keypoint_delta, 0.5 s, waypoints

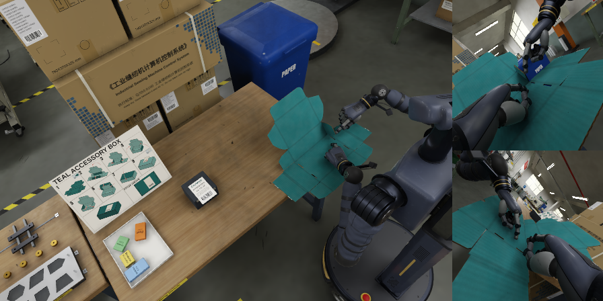R 391 1217 1007, -41 91 -5, -79 -38 -49, 0, tips 33 78 94, 29 109 122, 6 40 64, -10 38 59, -22 38 54. L 325 1263 869, -10 89 44, 21 45 -87, 0, tips 32 -79 93, 29 -108 122, 6 -40 64, -10 -37 58, -22 -37 54. Base. Camera 2047, -11 79 60, 99 14 0

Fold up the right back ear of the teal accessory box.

R467518453469478562468476566t500500500i500502500m500500500r500500500l500500500 L499511502498502494498503495t501514511i500501500m500500500r500500500l500500500 B500500500
